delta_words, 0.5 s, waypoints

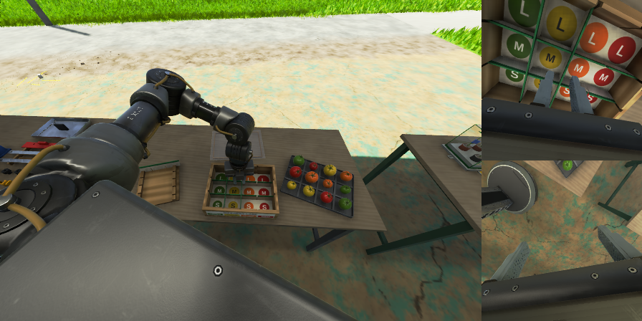R 513 171 130, 0 100 0, 78 0 63, 110. L -6 610 363, 0 100 1, 100 -1 9, 26. Base. Head 26 52. Camera 720, 0 79 62, 100 0 0

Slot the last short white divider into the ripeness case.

R left 1 L left 88 up 26 away 27 ccw 22 open 10
